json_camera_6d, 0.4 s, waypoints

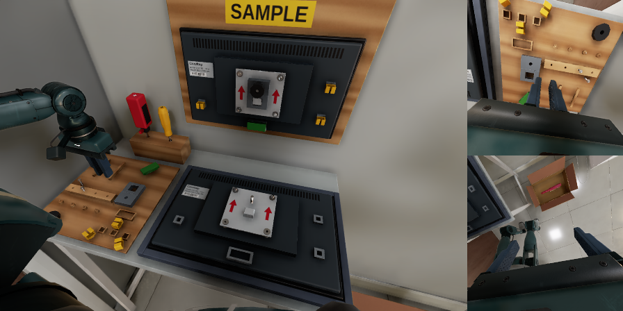R 409 137 167, 0 75 66, 91 27 -31, 110. L -347 42 591, 1 76 65, -95 -19 23, 17. Base. Head 24 41. Camera 530, 0 -75 -66
{"right": {"position": [0.409, 0.137, 0.167], "rotation": [0.408, -0.600, 0.689, 0.913, 0.266, -0.309], "gripper": 0.110}, "left": {"position": [-0.347, 0.042, 0.591], "rotation": [-0.298, 0.627, -0.720, -0.955, -0.188, 0.232], "gripper": 0.017}, "base": [0.000, 0.000, 0.000], "head": [0.419, 0.720]}

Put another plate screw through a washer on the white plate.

{"right": {"position": [0.409, 0.137, 0.167], "rotation": [0.408, -0.602, 0.687, 0.913, 0.269, -0.306], "gripper": 0.110}, "left": {"position": [-0.436, 0.064, 0.620], "rotation": [-0.306, 0.629, -0.715, -0.952, -0.197, 0.234], "gripper": 0.017}, "base": [0.000, 0.000, 0.000], "head": [0.419, 0.720]}
